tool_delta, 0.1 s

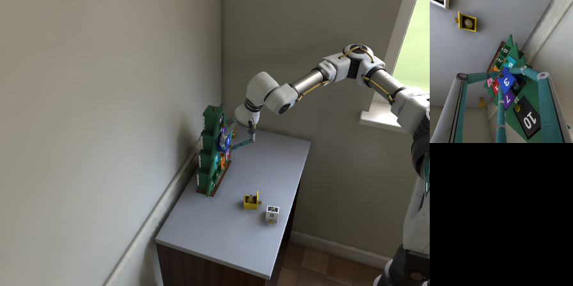R 47 916 1082, -33 93 14, -86 -36 36, 36, tips 0 -14 199, 26 14 201, -25 14 201. Base. Camera 1912, -1 64 77, 100 1 0

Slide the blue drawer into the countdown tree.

R500515507500500500485t500502499i476495494m525496494 B500500500
